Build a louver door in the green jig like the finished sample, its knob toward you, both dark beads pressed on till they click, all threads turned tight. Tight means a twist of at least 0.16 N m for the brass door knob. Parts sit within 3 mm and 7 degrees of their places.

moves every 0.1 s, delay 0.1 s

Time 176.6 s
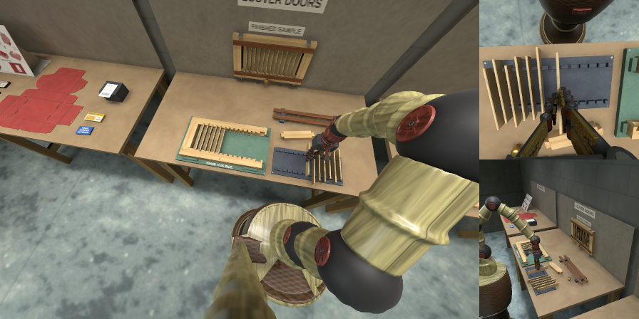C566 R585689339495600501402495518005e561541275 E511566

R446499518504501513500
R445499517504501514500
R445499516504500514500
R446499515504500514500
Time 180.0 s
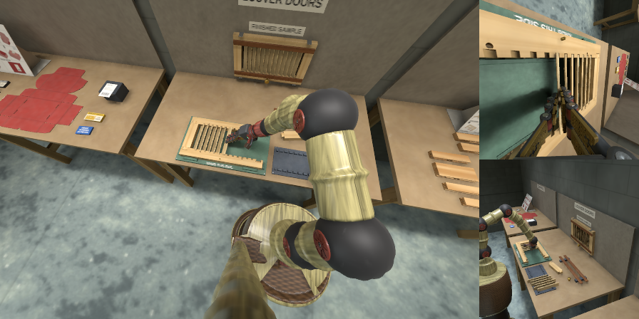C566 R482701369431571515430430513005e539564301 E511566

R495504501
R498501499
hold
hold
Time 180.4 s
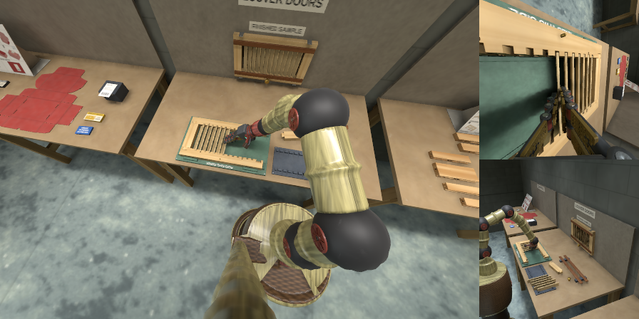C566 R480703370430571513431429513005e537567303 E511566

R500499499500500500510
R500499499500500500507
hold
hold
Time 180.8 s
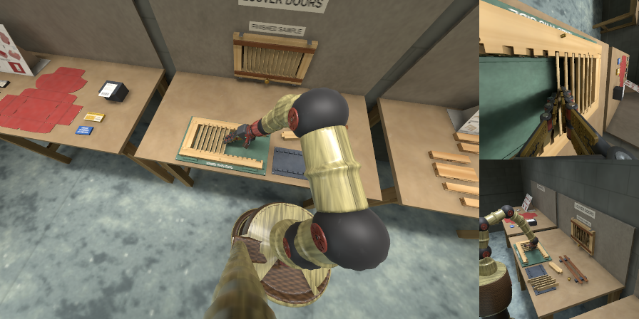C566 R479704370430571512431429513005e537567304 E511566

hold
hold
hold
hold
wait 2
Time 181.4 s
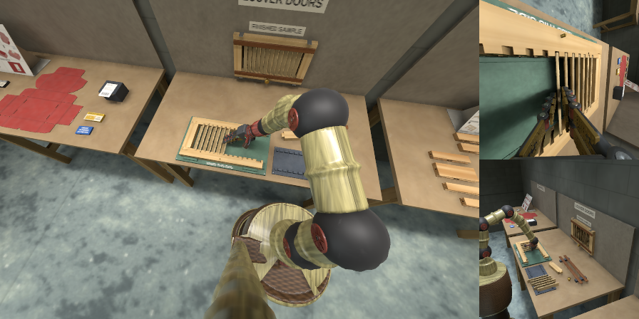C566 R480704370430571513431429513013e537567304 E511566

R501498499
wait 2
R504495498
R507492497
R515484496
R525479493500500499500
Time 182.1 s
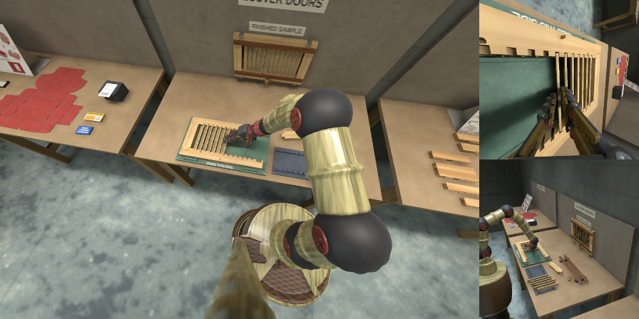C566 R482702369430571513431429513013e538566303 E511566

R537478489499500496500
R546483485498500493503
R551489483498499491500
R552494482498499490500
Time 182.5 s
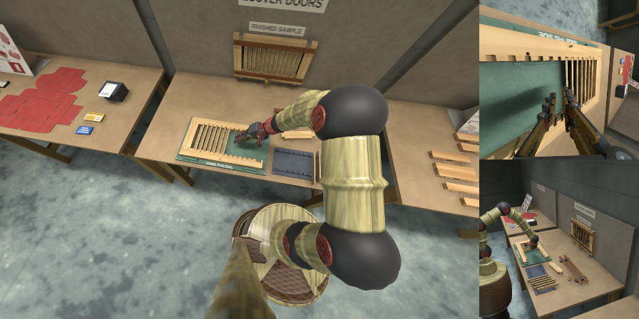C566 R498694365435575512426434514013e544558296 E511566

R552496481497500489500
R552496481497500489503
R553496481497500488503
R553496480497500488500
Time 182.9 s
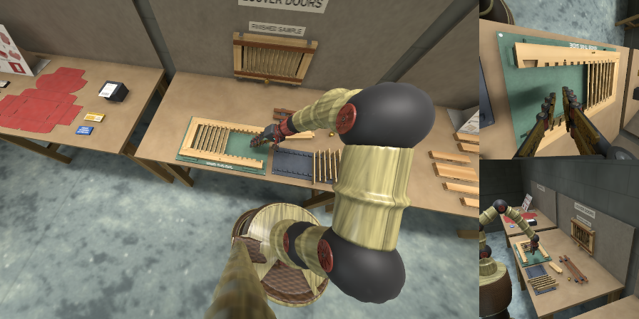C566 R520692357447584510417446516016e551551288 E511566

R553495481498500488500
R553495480498500488500
R553495480497500488500
R554496480497500488500
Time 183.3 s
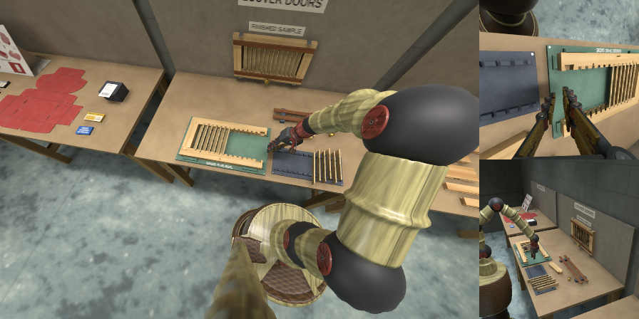C566 R543691349461592508410460517016e555545281 E511566

R554496482497500488500
R553496481497500488500
R553495481497500488500
R553495480497500488500
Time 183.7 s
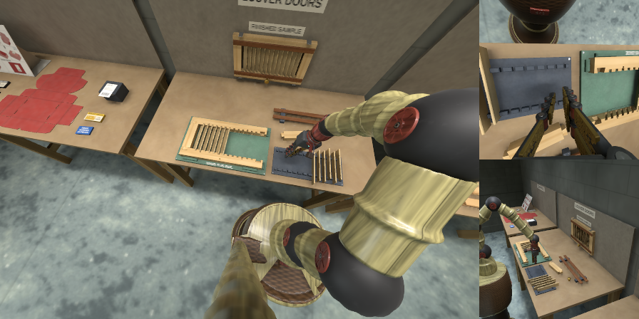C566 R565689342476597505405476518016e558542276 E511566

R553495480497500488500
R553495481498500488500
R550499482498500489500
R544504483497500490500
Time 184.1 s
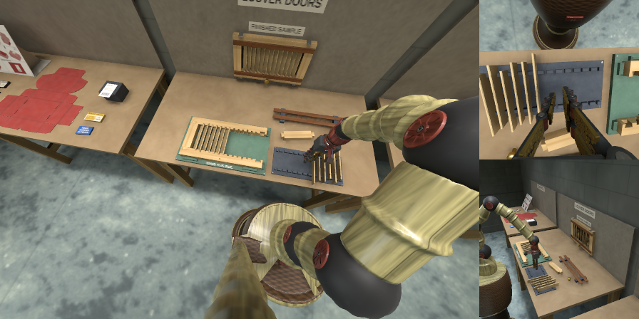C566 R587688334491600502402491518016e562540272 E511566

R530513489498500492500
R516519494499500495500
R505516497
R501507499
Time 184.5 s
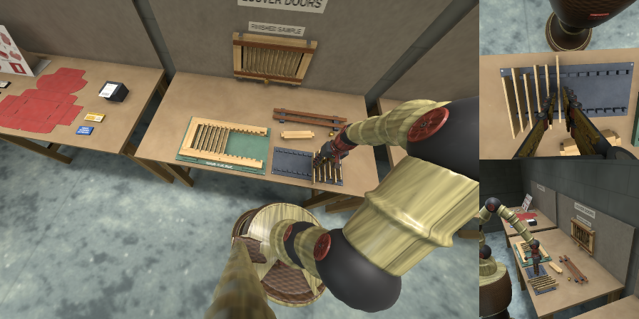C566 R598694330499600500402499519016e565542274 E511566

R500502499
hold
hold
hold
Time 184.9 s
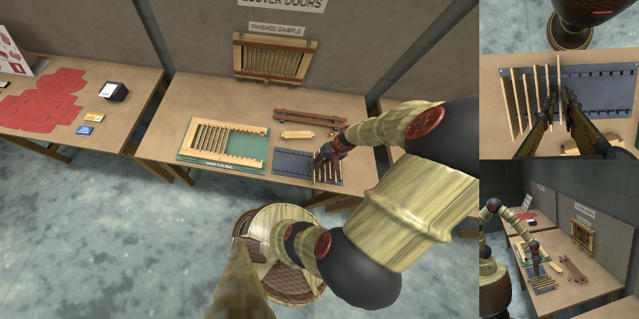C566 R598695330500600500402500518016e566543275 E511566

hold
hold
R498499499
hold
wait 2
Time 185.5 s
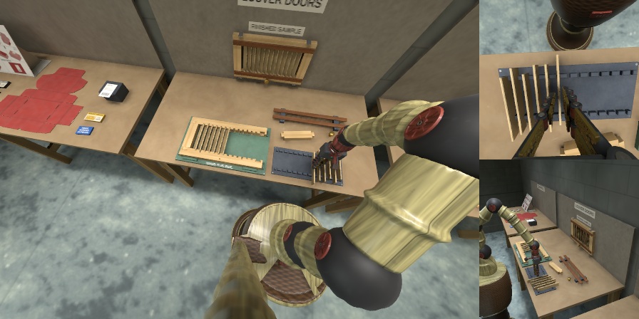C566 R598696330500600500402500518016e566543275 E511566

R500500499
R500503499
R500507499
R500510499
R500511499
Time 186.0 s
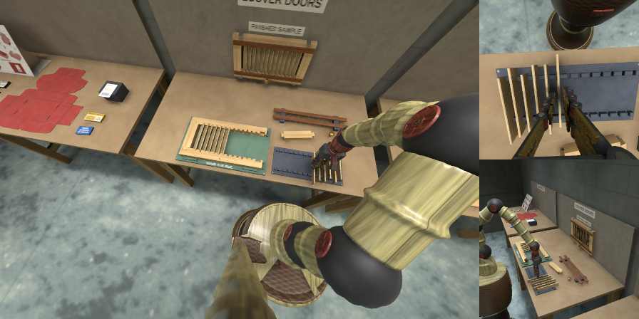C566 R598698330500600500402500518016e567544277 E511566

R500511499500500500484
R500508499
R500503499
R500500499
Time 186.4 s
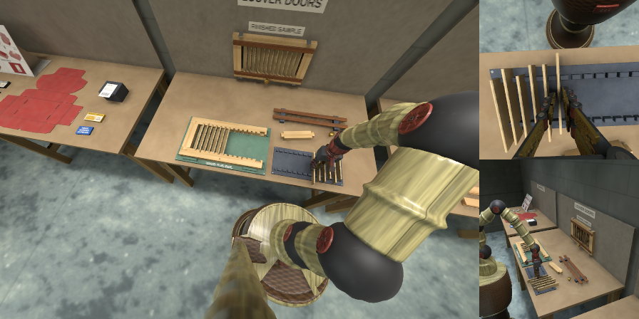C566 R598703330500600499402500518016e569546280 E511566

hold
hold
hold
hold
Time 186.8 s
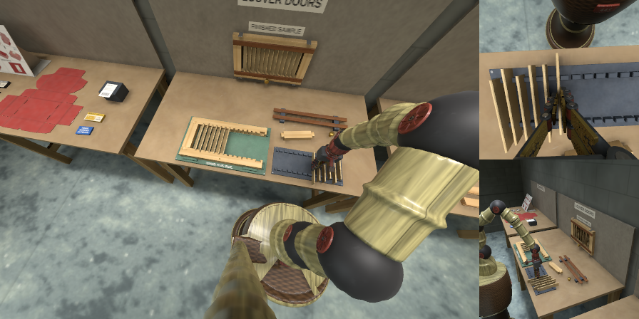C566 R598703330500600500402500518005e569547280 E511566

hold
hold
R499495499
R499489499
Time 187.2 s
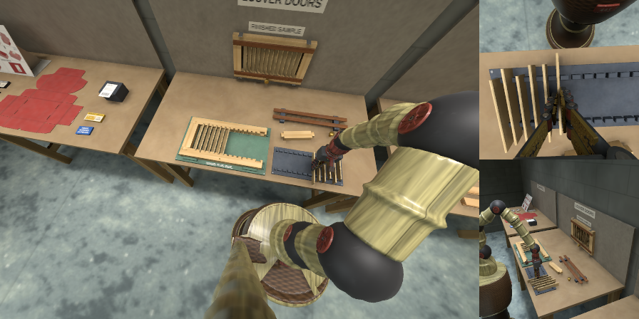C566 R598703330500600500402500518005e569547280 E511566

R499477499
R496467500
R482467506501500504500
R465475512502500508500
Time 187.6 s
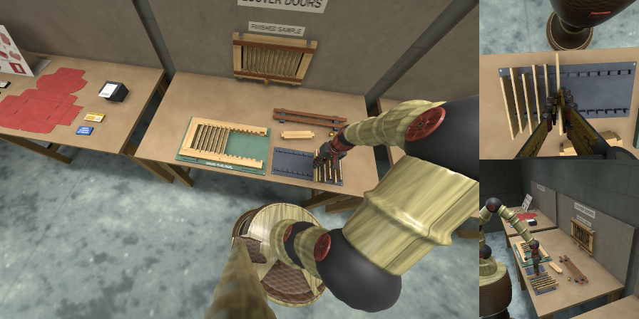C566 R596693331500600500402500519005e565542274 E511566

R454487517502500511500
R448496519503500513500
R446500520504500514500
R446499519504500514500
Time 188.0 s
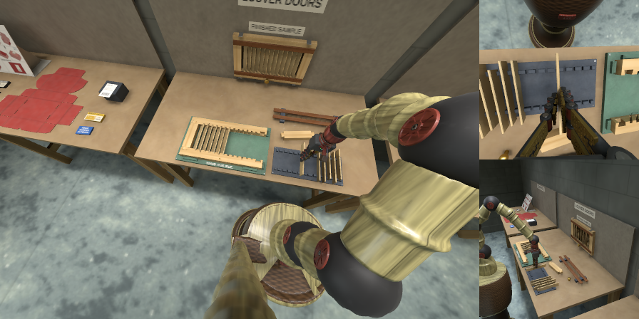C566 R577688338485599503403484519005e561540273 E511566

R446499518504500514500
R446499519504500514500
R446499519504501514500
R446499519504501513500
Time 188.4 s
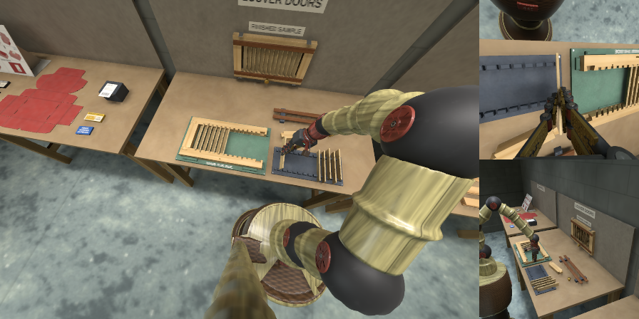C566 R553688347467594508408466518005e558542277 E511566

R447499519504500513500
R447498519504500514500
R447499519504501514500
R447499519504501514500
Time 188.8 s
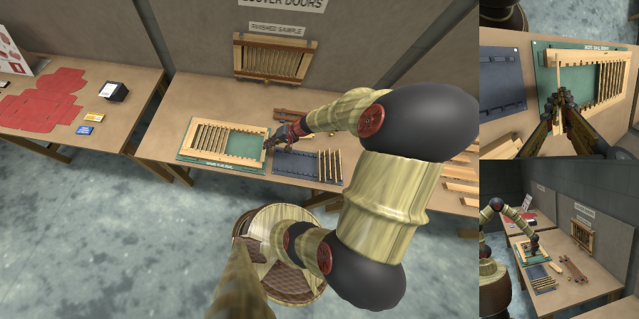C566 R530689355451586512415450516005e554546282 E511566

R448498519504500514500
R449499518504500513500
R453503515503501511500
R459507512503501509500
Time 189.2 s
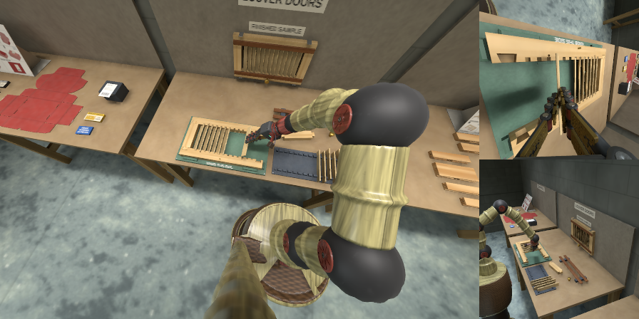C566 R507689363437576515425435514005e550551289 E511566

R470510508502501506500
R480512505
R488509501
R494505500501500501500
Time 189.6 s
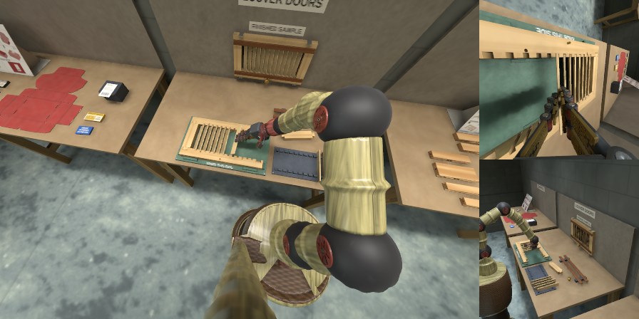C566 R495694367432571517430430514005e545558295 E511566

hold
hold
hold
hold
hold
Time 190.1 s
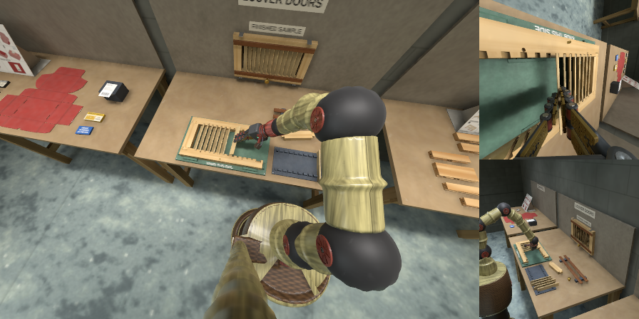C566 R494695367431571518430429513005e545559296 E511566

R501498498
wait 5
R501498499
hold
hold
R499500499
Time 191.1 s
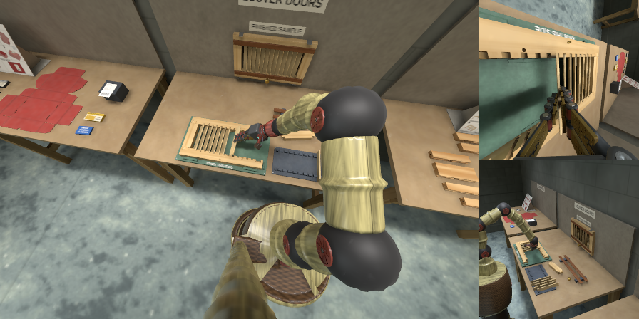C566 R494695367431571517430429513005e545559296 E511566

R497502499
R495504498
R495504498
R495504498
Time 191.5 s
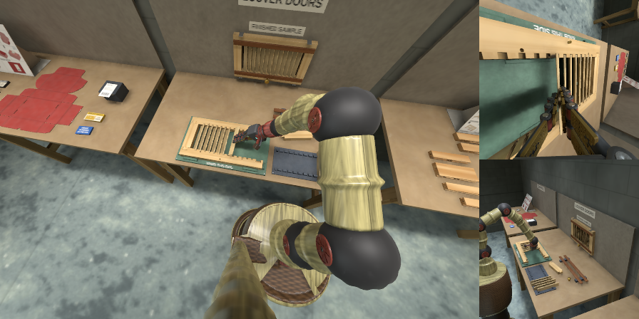C566 R493697367431571517430429513005e544560297 E511566

R495504499
R493506500499499500500
R491508502498498501500
R491509503497497501500
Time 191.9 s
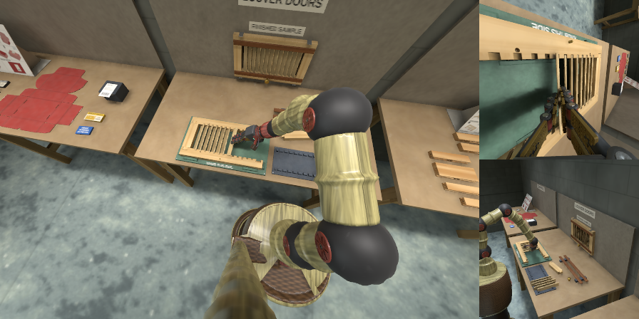C566 R490700367431571516430430513005e542562299 E511566

R492508502
R495505501499499500500
R497501499
hold
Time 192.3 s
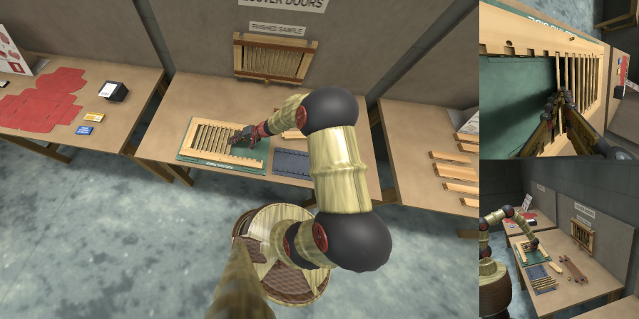C566 R486703368431571512430430513005e541566303 E511566

hold
R501499499
hold
R501498499500500500510
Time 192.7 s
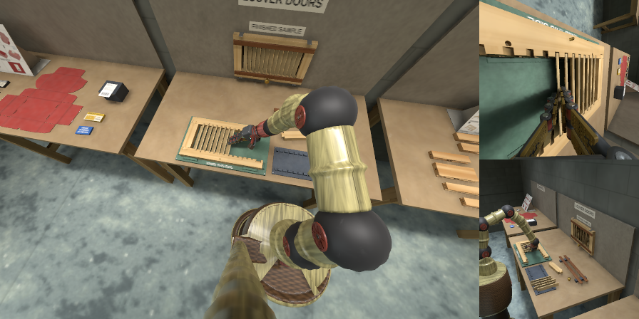C566 R486704368431571512430430514005e541566304 E511566

R501498499500500500507
hold
hold
hold
hold
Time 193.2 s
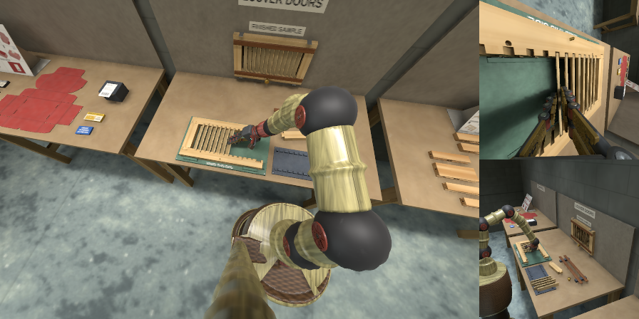C566 R486704368431571512430430514013e541566304 E511566

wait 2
R503495498
R507492497
R515485496
R525479493500500499500
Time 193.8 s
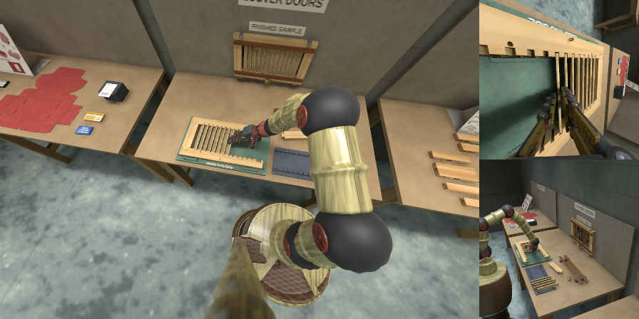C566 R488702368431571512430430513013e541565303 E511566

R537478490499500497500
R546483486499500494503
R551489485498500491500
R552494484498499489500
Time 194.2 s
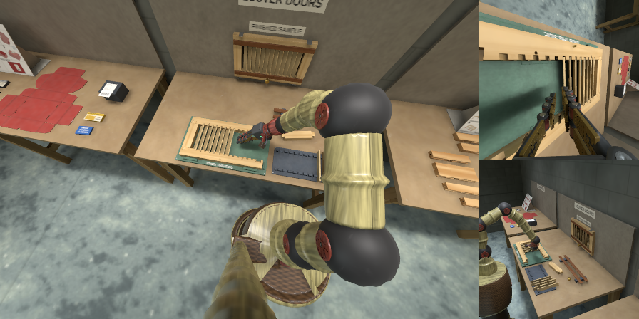C566 R502695364434574512427433514013e548557296 E511566

R552496484498499489500
R553496483497500489500
R554495483497500488500
R554495483497500488500
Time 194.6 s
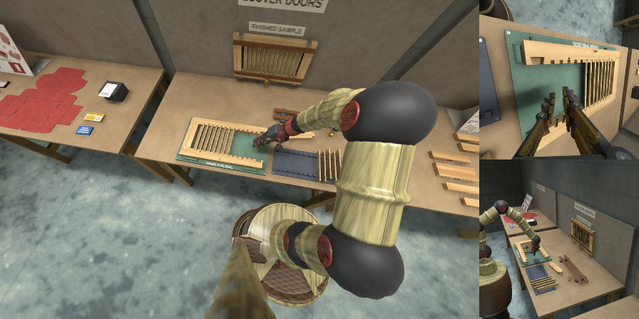C566 R524693358445583510418444516016e554551289 E511566

R553496483497500488500
R554496483498499488500
R554495483498499488500
R554495483497500489500
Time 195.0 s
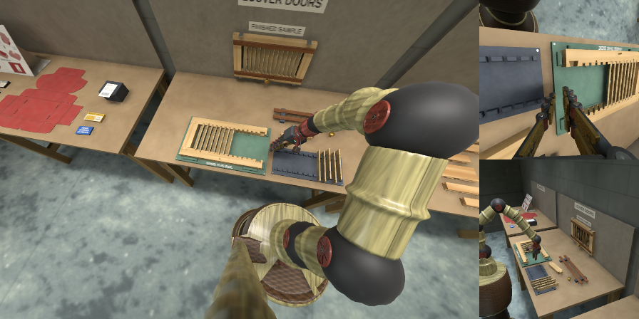C566 R547691351459591507410459517016e558546283 E511566

R554496483497500488500
R554496483497500488500
R553495483497500488500
R553495483498500488500
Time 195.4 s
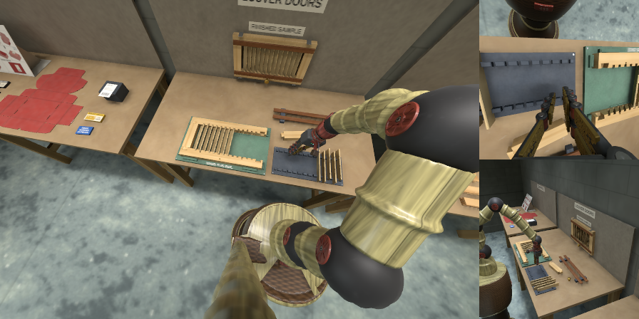C566 R570690345474596504405474518016e562543278 E511566

R554495483498500488500
R553495483497500488500
R550499484497500489500
R545504486498500490500
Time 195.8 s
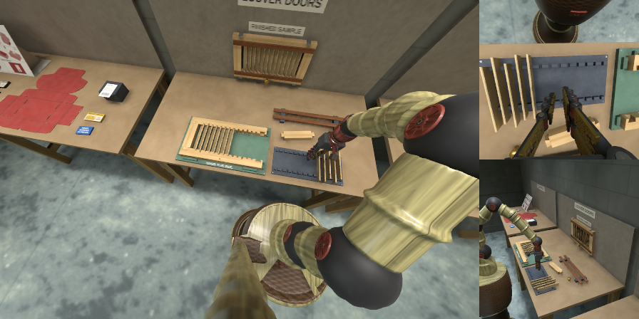C566 R592688338489599502402489518016e565542275 E511566

R530512491499500492500
R515518495499500495500
R505516497
R501508499
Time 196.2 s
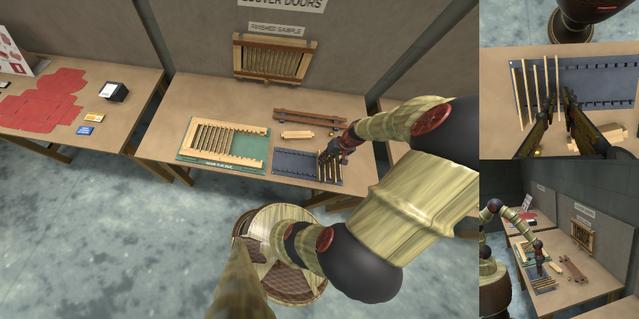C566 R606693334499600500402499518016e569544277 E511566

R499502499
hold
hold
hold
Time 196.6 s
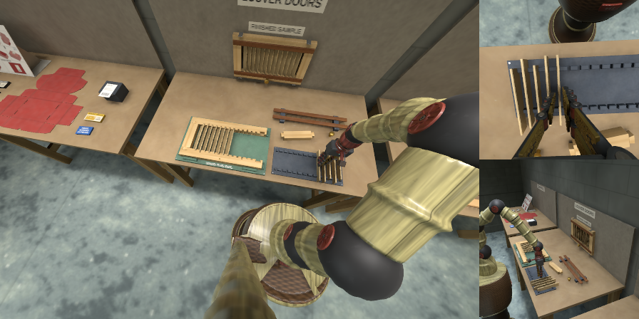C566 R606696334500600500402500518016e570545278 E511566

hold
hold
hold
R499498500
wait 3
